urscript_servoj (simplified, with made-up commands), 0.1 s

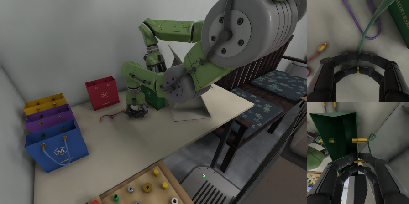R joints -22 11 51 28 138 134 -114, 470 -2 141, -31 1 -95, -4 -100 0, 0, tips 18 -7 146, 18 6 146, -18 6 146, -18 -7 146. L joints -6 -3 29 57 150 99 -157, 474 157 -3, 0 0 -100, -69 -73 -1, 0, tips 18 9 130, 18 -6 130, -18 -8 130, -18 10 130. Torso joints 823. Base. Camera -17 477 509, 60 -54 -59, -67 -74 -2
right: servoj([-0.3922, 0.1958, 0.8894, 0.4828, 2.4027, 2.3474, -1.9940])
right: rq_move(255)
right: set_thumb([0.018, -0.007, 0.146])
right: set_index([0.018, 0.006, 0.146])
right: set_middle([-0.018, 0.006, 0.146])
right: set_ring([-0.018, -0.007, 0.146])
left: servoj([-0.1060, -0.0546, 0.5000, 0.9934, 2.6100, 1.7225, -2.7482])
left: rq_move(255)
left: set_thumb([0.018, 0.009, 0.130])
left: set_index([0.018, -0.006, 0.130])
left: set_middle([-0.018, -0.008, 0.130])
left: set_ring([-0.018, 0.010, 0.130])
set_torso([0.823])
set_base([0.000, 0.000, 0.0000])

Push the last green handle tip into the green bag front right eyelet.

right: servoj([-0.3918, 0.1977, 0.8875, 0.4812, 2.4033, 2.3475, -1.9944])
right: rq_move(254)
right: set_thumb([0.018, 0.009, 0.138])
right: set_index([0.018, -0.017, 0.133])
right: set_middle([-0.018, -0.015, 0.134])
right: set_ring([-0.018, 0.013, 0.134])
left: servoj([-0.1073, -0.0853, 0.5383, 1.0272, 2.5849, 1.7792, -2.7464])
left: set_thumb([0.018, 0.005, 0.128])
left: set_index([0.018, 0.000, 0.127])
left: set_middle([-0.018, -0.004, 0.128])
left: set_ring([-0.018, 0.005, 0.128])
set_base([0.000, 0.000, 0.0001])
